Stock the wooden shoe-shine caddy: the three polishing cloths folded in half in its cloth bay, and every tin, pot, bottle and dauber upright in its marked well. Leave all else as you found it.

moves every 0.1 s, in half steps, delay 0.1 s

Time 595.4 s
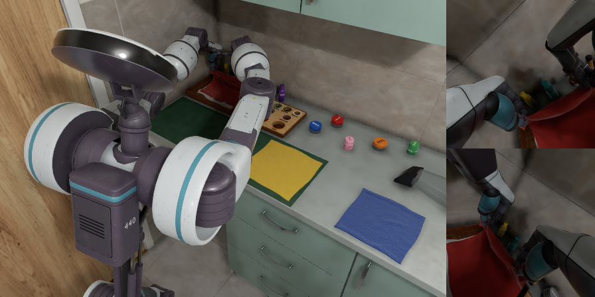C541 R508723637498600508518493598000t520547653i530559654m504557653e518663493 L476724663495599512447507415000t523454655i530435655m511439655e414688535

R488526475 L486526475498500500500
R487524473 L485524473
R485524475 L485522475
R482524476 L484524477
R482522476 L484522479
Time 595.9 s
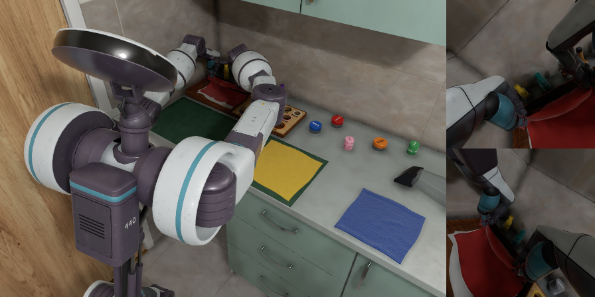C541 R504729631498600508518492598000t520547653i530559654m504557653e528667489 L472730657495599512447507415000t523454655i530435655m511439655e407701531

R484520477 L484522477
R484518477 L483522474
R484516479 L484518477
R483516481 L485514481
R487514483 L487512485
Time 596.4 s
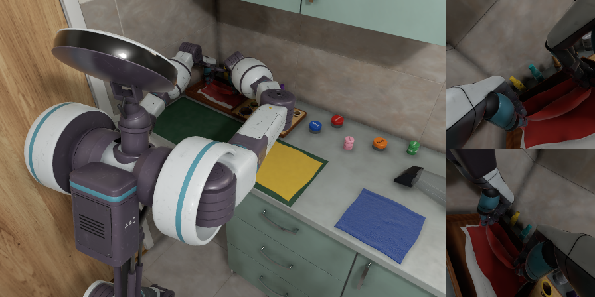C541 R500734625498600508518492598000t520547653i530559654m504557653e534670486 L468735651495599512447507415000t523454655i530435655m511439655e401710527

R492510486 L490508488
R495504493 L495506493
hold
hold
hold
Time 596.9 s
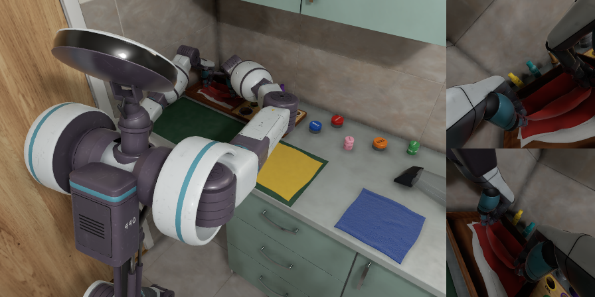C541 R498736622498600508518493598000t520547653i530559654m504557653e535670485 L466737649495599511447507415000t523454655i530435655m511439655e399712526

hold
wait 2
R495502493 L495502493
R490504488t506538483 L490504486t503458480
R490504488t504530488i499485493m502496497 L488504488t502467486i499517492m496508495
R493500493t502516496i500498499m501502500 L491502492t500482494i500508497m496502497
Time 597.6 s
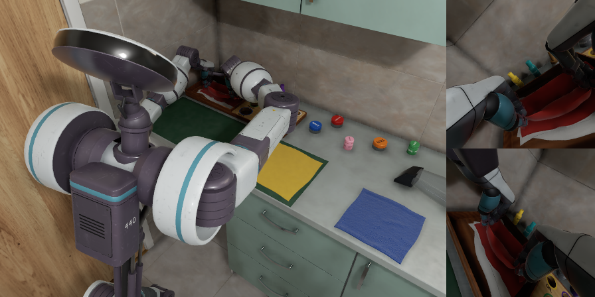C541 R496737621498600508518493598000t520547654i530559654m504557653e537671484 L465738647495599512447507415000t523454655i530435655m511439655e397715524

R497500495t501502499i500507500m501510501 L495502495t499498498i501497500m497493500
R497502495t501504499i501504500m501506501 L497502495t499496498i501501500m498496500
R497502493t502499499i500506499m502508500 L495498495t499499499i500497500m499493501
R495500493t502500500m501504501 L495498495t499499499i500499500
R495498493t503496500i500506499m500505500 L495500493t499504499i500495499m499492500
